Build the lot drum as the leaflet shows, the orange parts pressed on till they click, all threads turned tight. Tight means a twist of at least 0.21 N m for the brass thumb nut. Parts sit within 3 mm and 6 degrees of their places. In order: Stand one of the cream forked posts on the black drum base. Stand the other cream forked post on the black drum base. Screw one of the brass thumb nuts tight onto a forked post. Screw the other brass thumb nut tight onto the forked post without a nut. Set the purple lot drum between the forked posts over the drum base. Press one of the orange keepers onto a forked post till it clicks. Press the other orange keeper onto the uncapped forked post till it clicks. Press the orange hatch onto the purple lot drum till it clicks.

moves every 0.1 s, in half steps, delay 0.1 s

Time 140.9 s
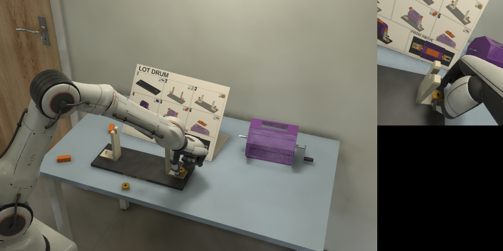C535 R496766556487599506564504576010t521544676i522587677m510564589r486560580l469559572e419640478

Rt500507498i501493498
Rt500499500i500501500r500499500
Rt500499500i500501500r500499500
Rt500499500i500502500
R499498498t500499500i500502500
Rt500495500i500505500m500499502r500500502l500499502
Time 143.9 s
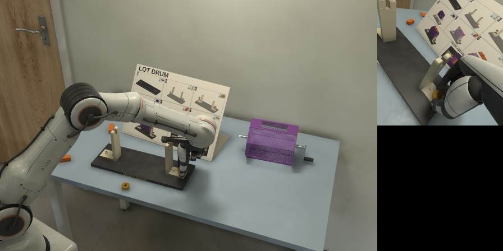C535 R496766556486599495493504600009t521544676i523588677m509562603r486557591l470556582e434652482

Rt502519494i501484495m500500496r500500496l501501497
R500498500500502500500t502512497i501491498m500500496r500501496l501501497
R500498500500510500500i501492498m500500496r500501496l500501497
R499498498500520500500t501513496i501490497m500500496r500501496l500501497
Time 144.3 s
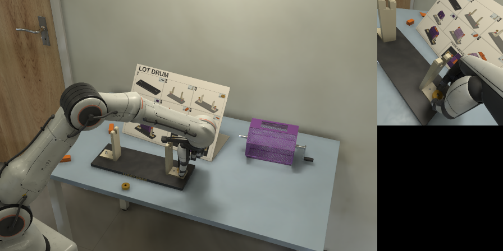C535 R496766556486599495494504600009t521544676i522588677m509562598r486558586l470557578e434652482

R499498498500526500500t501516495i501487496m500500496r499501496l500501497
R499498498499524498500t502519494i502484495m500500496r499501496l500501497
R499498498499514498500t502518495i502486496m500501496
Rt502515496i502489496m500501496r500502498l499501498
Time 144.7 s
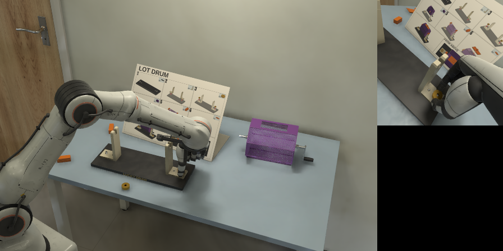C535 R496766556485599497510504599009t521544676i522588677m509562592r486559582l470559574e431649481

Rt501511497i501492497m500501497
Rm500501499r500502499
R500498500500502500500l501500500
R500498500500510500500t502515496i502488497
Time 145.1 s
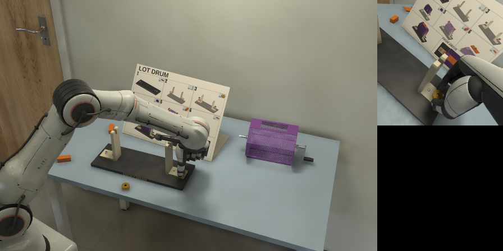C535 R496766556485599498513504599011t521544676i522589677m509564589r486561579l468560572e431648480

R499496498500520500500t501518495i502486496
R499496498500526500500t502521494i503483495
R499498498499524498500t501519494i502484495
R500498500499514498500t502516495i502487496r499501499
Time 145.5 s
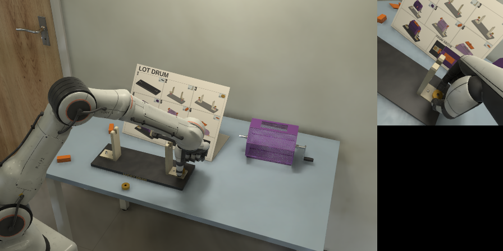C535 R496766556484599500527505596010t521545676i522588677m509564589r486561579l469560572e428646479

Rt502517495i502486496
Rt502520494i503483495
Rt502523493i503480494
R497496499500502500500t502528491i503476492
R499496498500512500500
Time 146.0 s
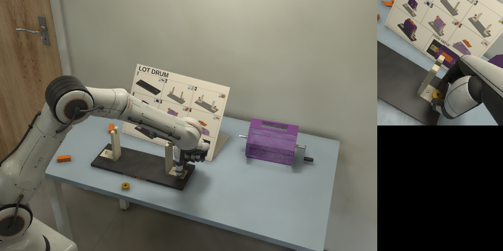C535 R496766556485599500531505595010t522544676i523588677m509564589r485561579l469560572e427645479

R499498498500520500500t502526491i503478492
R499498498500524500500t502518495i503485496m500500499
R500498500499524498500t501514496i502489497l500500499
R500498500499516498500
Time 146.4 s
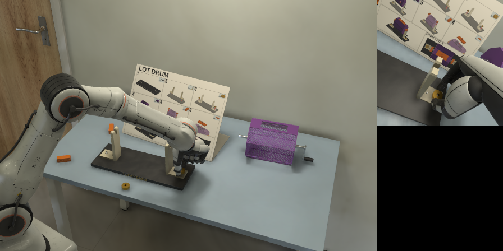C535 R496766556484599503545505589010t521544676i522588677m509564588r485561579l469560572e425643478

Rt502518495i502486496m500500501l501500500
Rt502521494i502483495
Rt503524493i503481494l501500501
R499498498t503528491i503477492
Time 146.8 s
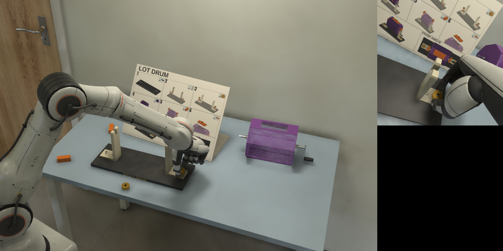C535 R496766556485599503549505587010t521544676i522587677m509564589r485562579l469560571e423642478

R499498498500510500500t504530490i504476491
R499498498500520500500t503529490
R499498498500524500500
R499498498500524500500
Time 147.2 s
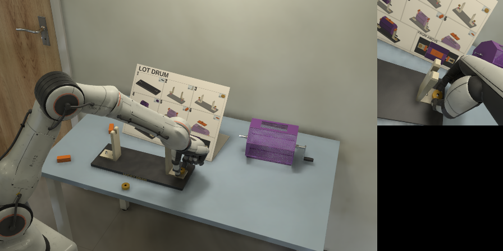C535 R496766556485599505557505582010t521545676i523587677m509564589r485562579l468560572e422642478

R500498500499514498500
hold
hold
R500498500500500500500t504522493i502482494
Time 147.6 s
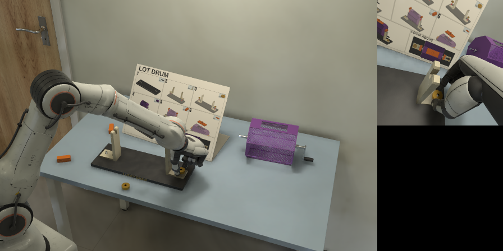C535 R496766556486599506564505576010t520544676i523587677m509564589r485562579l468560572e420640478

Rt501508498i500494498
Rt500499500i500501500l500500501
Rt500499500l500500501
R499498498t500499500i500502500l501500500
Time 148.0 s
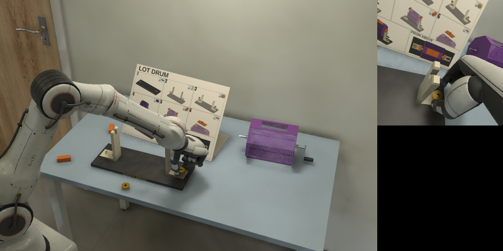C535 R496766556486599506564505576013t520542677i523588677m509564589r485562579l468560572e420640478

Rt500499500i500502500l501500500
Rt501495500i500505500m500499502r500499502l501499501
Rt501494500i499505501m500501505l500500504
Rt501496500m500497511r500498507l501498506
Ri499502500m500497511r500497510l502497509
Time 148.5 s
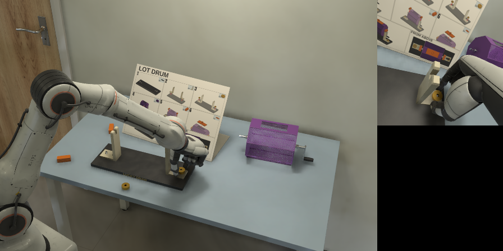C535 R496766556486599506564505576021t521537677i522594678m509564592r485561581l468559574e419640478

Ri499501500m500499508
R499498498501498497500t500501500m500502505r500500505l500500502
R499498498501492497500m500500503r500500503l500500502
R499496498499470498500m500500503l501500502
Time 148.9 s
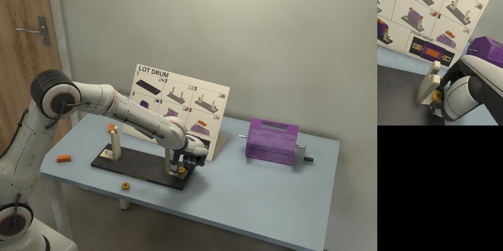C535 R496766556487599506563504577021t521536677i522596678m509562603r485558591l469557581e419640478

R500498500500448500500r500499502l501499503
R501500502500436500500r500499502
R499500503501420502500
R498498501501414502500
